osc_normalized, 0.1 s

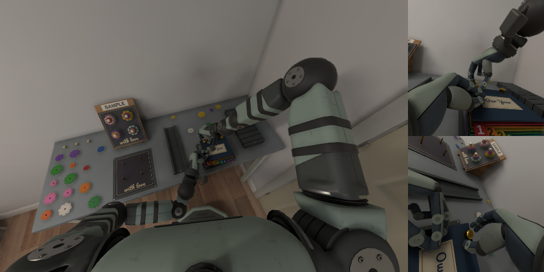R 491 -49 66, -1 0 -100, 71 71 -1, 28, tips 12 19 104, 20 59 106, 6 59 105, -8 33 55. L 419 -51 62, 50 -78 -37, -86 -41 -30, 0, tips 13 -35 104, 20 -42 105, 6 -44 106, -9 -35 50. Base. Head -6 57. Camera 121 -7 686, 54 -5 -84, -10 -99 0

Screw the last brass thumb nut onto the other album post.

[-0.002, 0.000, -0.001, 0.005, 0.000, 0.245, 0.32, 0.000, 0.000, 0.000, 0.000, 0.000, 0.000, 0.000, 0.000, 0.000, 0.000, 0.000, 0.000, 0.000, 0.000, 0.000, 0.000, 0.000, 0.000, 0.99, 0.000, 0.000, 0.000, 0.000, 0.000, 0.000, 0.000, 0.000, 0.000, 0.000, 0.000, 0.000, 0.000, 0.000, 0.000, 0.000, 0.000]
